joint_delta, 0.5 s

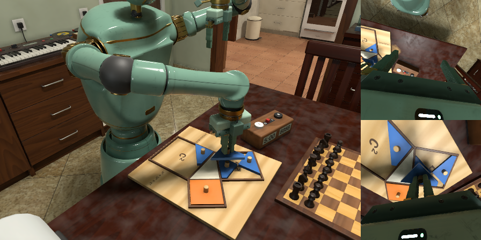R joints 117 21 -111 81 -103 90 -120, 597 -113 87, 2 0 -100, 50 86 1, 12. L joints 128 51 -70 127 -108 140 -148, 358 202 302, 0 0 -100, 0 100 0, 110. Torso joints 190. Base. Camera 869 -690 592, -52 66 -54, 79 61 -1

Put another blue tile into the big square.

R529598509814447484726488 L501500500500500500500500 B500500500
